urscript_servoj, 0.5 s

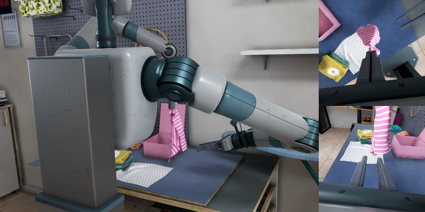R joints 48 51 -75 96 143 -41 -91, 555 -100 181, 3 95 -30, 100 -5 -4, 25. L joints 123 15 -125 104 119 -61 45, 561 46 362, 0 0 -100, -45 -89 0, 2. Torso joints 739. Base. Camera -723 -638 657, 85 50 -20, 50 -87 -4
servoj([0.8452, 0.8885, -1.3117, 1.6716, 2.4889, -0.7169, -1.5807]) # right
rq_move(205) # right
servoj([2.1517, 0.2613, -2.1807, 1.8140, 2.0754, -1.0723, 0.7774]) # left
rq_move(251) # left
set_torso([0.739])
set_base([0.000, 0.000, 0.0000])

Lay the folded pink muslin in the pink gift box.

servoj([0.7172, 0.8246, -1.1590, 1.6096, 2.5020, -0.8004, -1.6809]) # right
servoj([2.1708, 0.2467, -2.2094, 1.8112, 2.1039, -1.0493, 0.9406]) # left
rq_move(254) # left
set_base([0.000, 0.000, -0.0003])
